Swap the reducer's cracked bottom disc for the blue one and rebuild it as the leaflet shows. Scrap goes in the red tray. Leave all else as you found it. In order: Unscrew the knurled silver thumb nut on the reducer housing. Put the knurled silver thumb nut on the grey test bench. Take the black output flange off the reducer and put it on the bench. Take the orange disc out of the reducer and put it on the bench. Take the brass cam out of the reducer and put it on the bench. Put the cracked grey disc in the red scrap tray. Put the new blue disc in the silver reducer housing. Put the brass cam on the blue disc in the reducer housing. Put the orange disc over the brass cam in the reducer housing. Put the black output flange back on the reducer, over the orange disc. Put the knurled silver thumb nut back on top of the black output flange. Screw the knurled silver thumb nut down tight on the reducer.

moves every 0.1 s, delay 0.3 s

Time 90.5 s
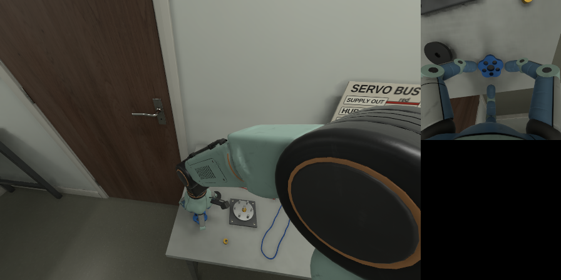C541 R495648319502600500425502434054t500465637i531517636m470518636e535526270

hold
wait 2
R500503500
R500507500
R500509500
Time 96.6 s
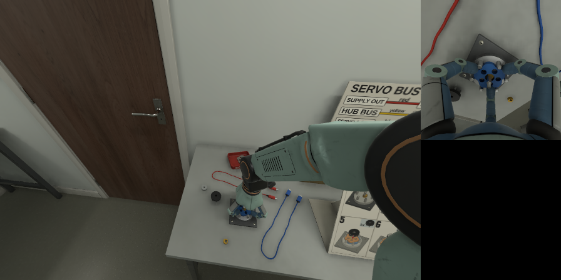C541 R531647321501600501490501400046t500468634i526515632m473515632e546519265

hold
hold
hold
Rt500502499i497499499m503498499
R500499500t500501500i499500500m501500500
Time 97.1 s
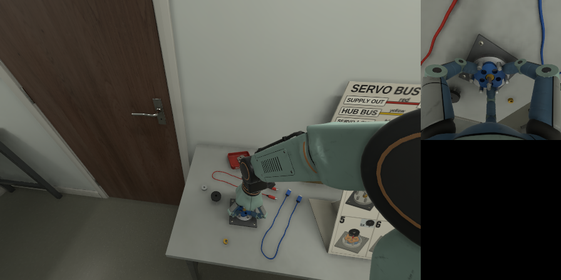C541 R531648321501600501490501400046t500468633i527515632m473516632e546520265

R500498500t500498503i502501502m498501502
R500498500t500497504i503501503m497502503
R500498500
R500497500t500498502
R500492500m499501501
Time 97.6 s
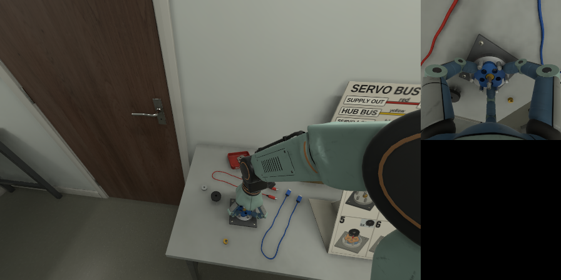C541 R531647321501600501490501400050t500466636i529516634m472517634e546520265

R500487500t500500499
R500483499t500500499i501501501m499500501
R500481500
R500484500i501501501
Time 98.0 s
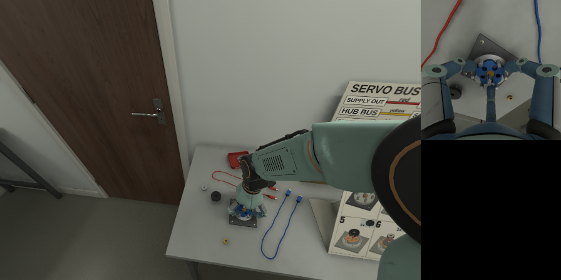C541 R531645321501600501490501400054t500464638i530516635m470518636e547519264

R500490500
hold
R500499500
hold
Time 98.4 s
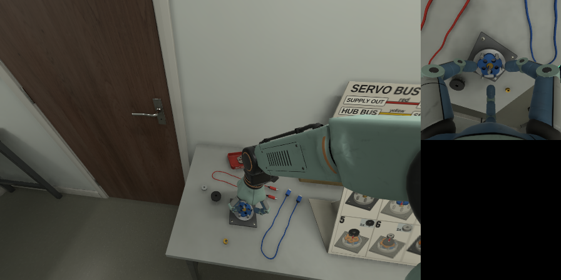C541 R537639323501600501490501401055t500465637i531517636m469518637e553518261

hold
R496498495t500512496i489494496m511494496
R490496488
R481497477500499500500
R474499467i494497499m506496499
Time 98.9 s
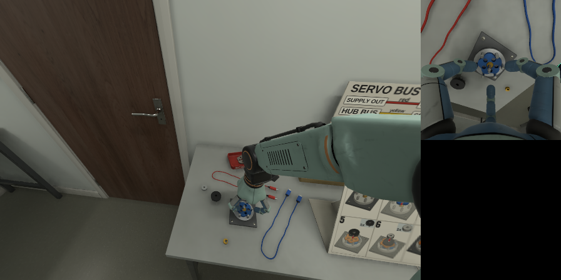C541 R531637321501600501490501400054t500465637i531517636m469518636e548516258

R469500462i495498500m505497500
R469501462499499501500t500502500i496498500
R474506468t500505499i498499499m502499499
R482513477t500509496i493496494m507496494
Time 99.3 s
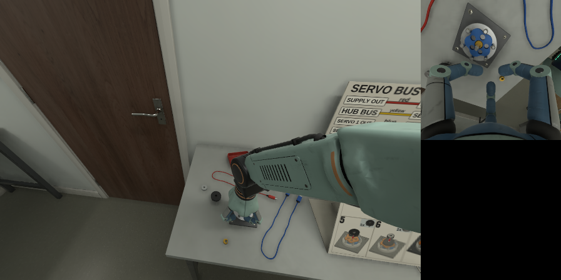C541 R522636309501600501491501400030t500476633i520511633m480511633e547513252

R490520488t500501499i497498498m504498498
R496525496t500504497i491495495m509495495
R499521499t500498502i503502503m497502503
R500513500t500499502
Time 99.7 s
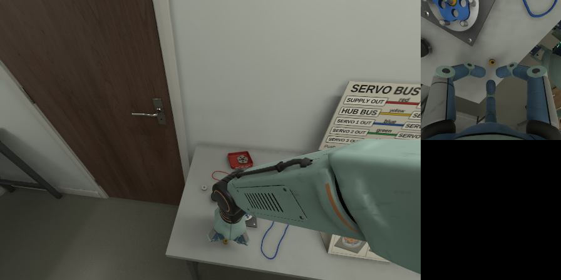C541 R517641300501600501491501400017t500483631i514508630m486508630e551514251

R500506500
hold
hold
hold
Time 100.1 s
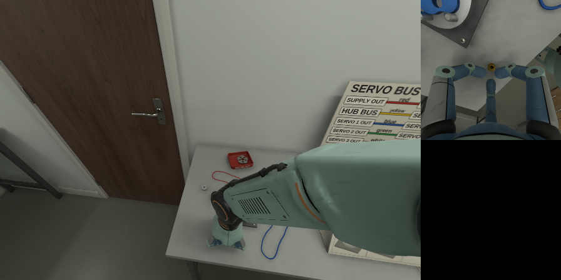C541 R511647296500600500492500400019t500482632i515509632m486508632e542515255

R501504500
R501508499500501500500
R500510500500502500500
R500510500
R500509500
